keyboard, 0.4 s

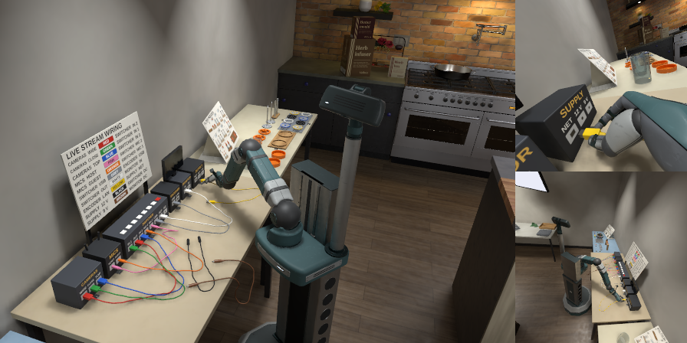R -245 1141 1985, -80 51 31, 36 1 93, 3, tips 15 32 124, 16 56 125, 7 44 63. Base. Camera 2043, 2 48 88, 100 -3 0

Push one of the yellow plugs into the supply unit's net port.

> a1 f1 w1 x3 thumb 0 1 0 middle 0 1 0
